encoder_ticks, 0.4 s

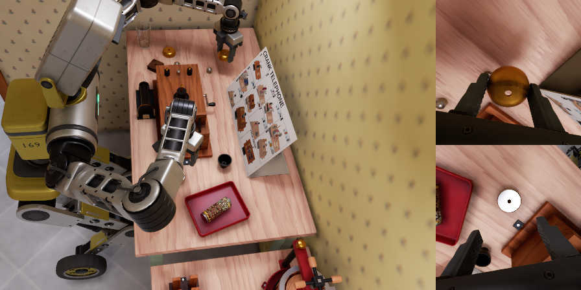R joints 129 38 -111 121 -61 79 23, 337 -122 881, 0 1 -100, -78 62 1, 75. L joints 112 42 -117 65 109 -86 48, 549 337 845, 1 0 -100, 50 -87 0, 54. Torso joints 231. Base. Camera 260 -723 1844, 17 54 -83, 98 -15 10
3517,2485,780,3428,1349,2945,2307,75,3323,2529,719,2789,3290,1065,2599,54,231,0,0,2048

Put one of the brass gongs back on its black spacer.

3518,2485,780,3428,1349,2945,2307,75,3451,2607,725,3063,3313,1019,2863,44,231,0,0,2048
